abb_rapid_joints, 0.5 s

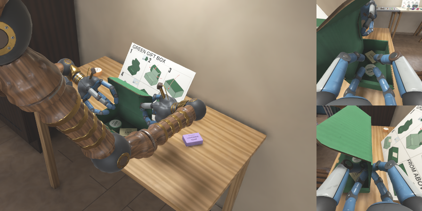R joints 17 22 -16 65 66 -87 38, 704 -68 143, 5 87 -50, 73 -37 -57, 13, tips 0 -17 175, 16 1 174, 1 16 174, -14 -1 172. L joints 42 14 -40 72 75 -83 39, 640 90 119, 13 -91 -40, -67 -38 64, 42, tips 0 31 179, 31 0 179, 0 -31 178, -31 0 178. Torso joints 575. Base. Camera -107 -717 943, 65 47 -60, 62 -78 7
T_ROB_R: MoveAbsJ [16.9,22.2,-16.0,64.7,66.2,-87.5,38.4], vmax, fine, tool0;
T_ROB_R: g_MoveTo 12.8;
T_ROB_R: Set_thumb [0.0,-16.7,174.5];
T_ROB_R: Set_index [16.5,0.8,174.0];
T_ROB_R: Set_middle [1.0,15.6,173.9];
T_ROB_R: Set_ring [-13.8,-1.3,172.5];
T_ROB_L: MoveAbsJ [41.8,13.5,-39.6,72.3,75.3,-83.3,39.5], vmax, fine, tool0;
T_ROB_L: g_MoveTo 42.4;
T_ROB_L: Set_thumb [0.0,31.4,178.7];
T_ROB_L: Set_index [31.1,-0.2,178.9];
T_ROB_L: Set_middle [0.3,-30.6,178.2];
T_ROB_L: Set_ring [-30.5,-0.2,178.1];
Set_torso [575.3];
Set_base [0.0,0.0,0.0];

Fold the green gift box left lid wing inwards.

T_ROB_R: MoveAbsJ [16.8,22.4,-16.0,64.1,66.3,-87.2,38.0], vmax, fine, tool0;
T_ROB_R: g_MoveTo 0.0;
T_ROB_R: Set_thumb [0.0,-12.2,172.4];
T_ROB_R: Set_index [11.6,-3.5,172.6];
T_ROB_R: Set_middle [-3.0,5.4,168.4];
T_ROB_R: Set_ring [-3.3,3.4,165.5];
T_ROB_L: MoveAbsJ [42.1,13.3,-39.2,72.6,76.0,-84.3,38.9], vmax, fine, tool0;
T_ROB_L: g_MoveTo 58.5;
T_ROB_L: Set_thumb [0.0,30.9,178.9];
T_ROB_L: Set_index [31.9,0.2,178.2];
T_ROB_L: Set_middle [-11.8,-47.1,183.1];
T_ROB_L: Set_ring [-36.9,-9.2,180.6];
Set_torso [574.5];
